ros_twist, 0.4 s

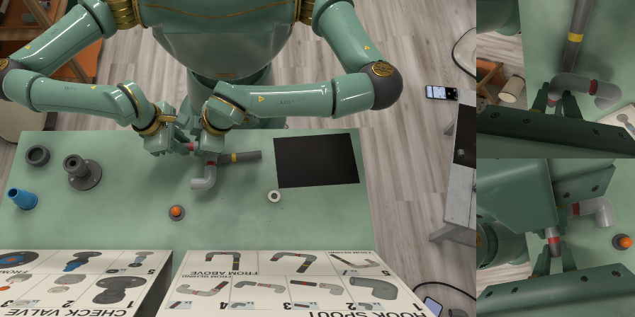R 495 -81 62, -1 40 -92, 100 2 0, 19. L 495 -44 59, -1 -40 -92, 100 0 -1, 26. Base. Camera 893 80 867, -41 -3 -91, -1 100 -3

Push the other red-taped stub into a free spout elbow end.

right_twist: {linear: {x: 0.003, y: -0.020, z: -0.001}, angular: {x: -0.04, y: 0.02, z: -0.04}}
right_gripper: {position: 0.000}
left_twist: {linear: {x: 0.011, y: 0.022, z: -0.002}, angular: {x: 0.04, y: -0.01, z: 0.01}}
left_gripper: {position: 0.000}
cmd_vel: {linear: {x: 0.000, y: 0.000}, angular: {z: 0.000}}
